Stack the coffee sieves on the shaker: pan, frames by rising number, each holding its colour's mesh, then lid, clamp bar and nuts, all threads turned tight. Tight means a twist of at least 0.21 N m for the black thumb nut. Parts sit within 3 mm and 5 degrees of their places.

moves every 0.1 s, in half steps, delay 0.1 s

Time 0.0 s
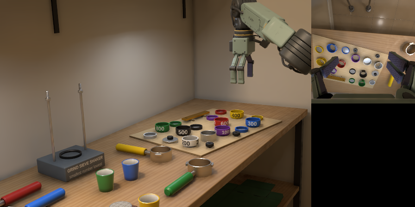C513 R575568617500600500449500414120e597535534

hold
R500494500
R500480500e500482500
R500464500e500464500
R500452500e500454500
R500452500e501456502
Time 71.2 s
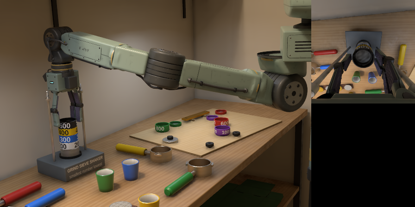C513 R430583573500600500564500577064e506540527

R518486487
R528488476
R534496470
R539500465
R544500464
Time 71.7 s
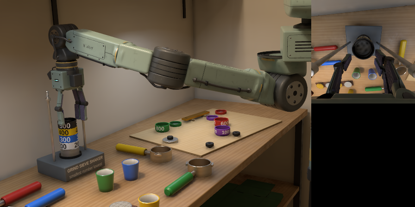C513 R435581569499600500564501577064e509539519

R556500469
R567504479
R581508495e534504444
R596510512499500498497e535506449
R607514531
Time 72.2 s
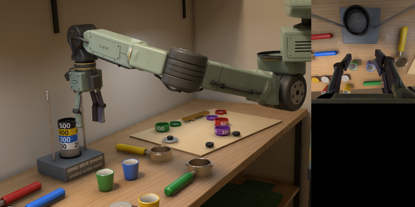C513 R451582563499600500564501577064e518539504

R612516547
R610516560
R607516566
R600516573
R600516580
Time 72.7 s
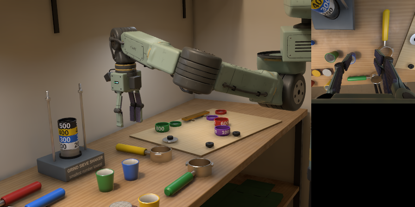C513 R480586575498600499564502577061e524538497

R595518588
R591518593
R585518596
R581516596
R580516599e451500590
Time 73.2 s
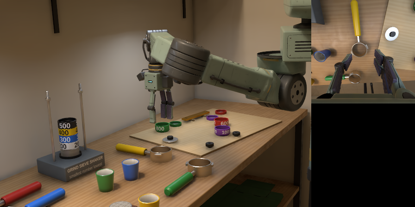C513 R504590597499600499564502577061e517533508

R575516602e444524597
R572518604e451518609
R570516605e465502617
R568516606e478492623
R566516610
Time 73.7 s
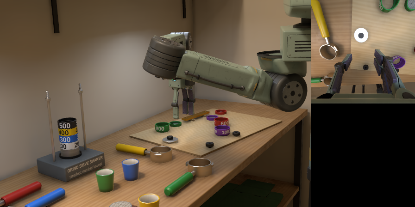C513 R524595624499600499564501577061e505534536

R560516608
R560516608
R559516609
R555516611
R554516612
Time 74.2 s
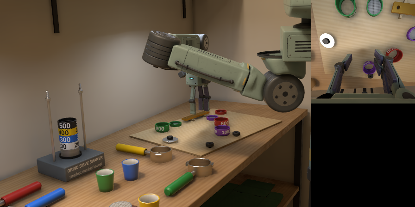C513 R541599653500600498564502577061e505533570

R554516612
R553516615
R550516615
R549516617
R548516616
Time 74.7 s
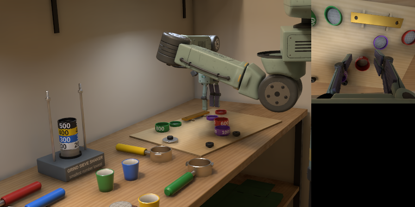C513 R555604682500600498564501577061e517537602

R545514610503502501500
R541514604
R536512591
R527510572
R518506550
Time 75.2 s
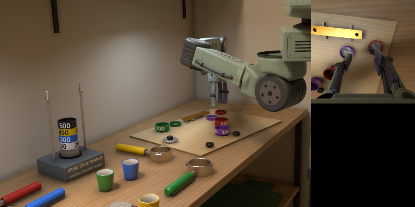C513 R567608710500600498565502576061e537544626

R511504533
hold
R499502505
hold
R498500501
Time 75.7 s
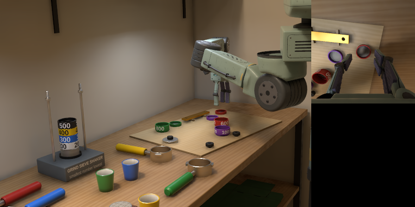C513 R570609717499600499565501576061e545547631

R498502501
R498512501
R498524501
R500534500
R500536500
